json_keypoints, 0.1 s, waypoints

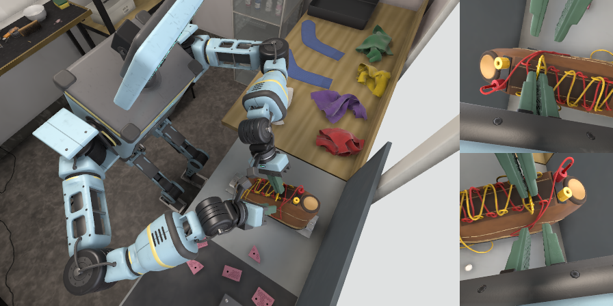R 617 -86 184, 46 61 -65, 81 1 59, 18. L 615 -16 186, 57 -22 -79, -81 -1 -59, 3. Base. Camera 652 -301 876, -29 40 -87, 84 54 -4
{"right": {"points": [562.5, -159.1, 261.8, 602.0, -86.0, 173.2, 632.8, -85.6, 195.4]}, "left": {"points": [546.6, 10.6, 280.8, 606.0, -15.9, 179.3, 624.6, -15.8, 192.7]}, "base": [0.0, 0.0, 0.000]}

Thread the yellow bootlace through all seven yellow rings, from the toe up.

{"right": {"points": [564.6, -148.7, 259.1, 604.2, -75.8, 170.3, 635.0, -75.4, 192.4]}, "left": {"points": [547.0, -13.5, 280.0, 607.9, -40.3, 179.7, 624.1, -40.2, 191.5]}, "base": [0.0, 0.1, 0.000]}
